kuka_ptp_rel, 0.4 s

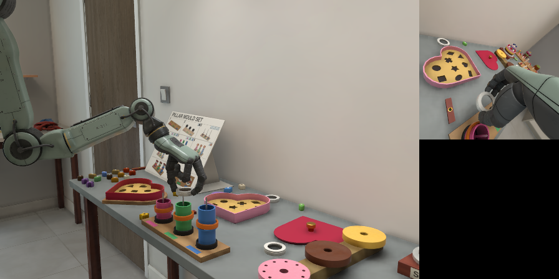R joints 39 3 109 -20 -80 32, 437 -359 916, 0 -1 -100, 30 -95 1, 50, tips 19 22 149, 31 91 150, 8 90 150, -13 51 69. Torso joints 745. Base. Camera -401 -1114 1262, 77 61 -17, 62 -79 -1

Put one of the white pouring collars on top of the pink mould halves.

PTP_REL {A1 0.42, A2 -5.02, A3 10.19, A4 0.42, A5 -4.76, A6 -2.10}
GRIP(35.2)
